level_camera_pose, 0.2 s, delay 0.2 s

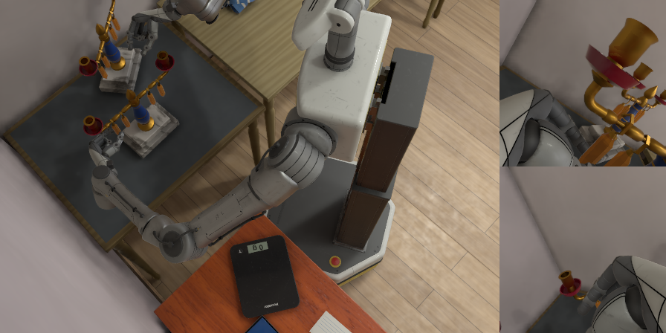R -435 1371 958, -39 59 -71, -88 0 48, 16, tips 15 28 134, 16 74 136, 7 47 80, -11 44 71. L -534 1544 757, 42 32 85, 90 -3 -43, 6, tips 16 -34 134, 17 -64 136, 7 -48 70, -11 -45 62. Base. Camera 1702, -6 92 38, 100 7 0
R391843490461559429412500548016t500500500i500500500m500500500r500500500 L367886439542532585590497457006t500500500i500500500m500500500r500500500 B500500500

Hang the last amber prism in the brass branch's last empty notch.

R391843489i499500500 L366889440542532585590497457000t501493498i501507498
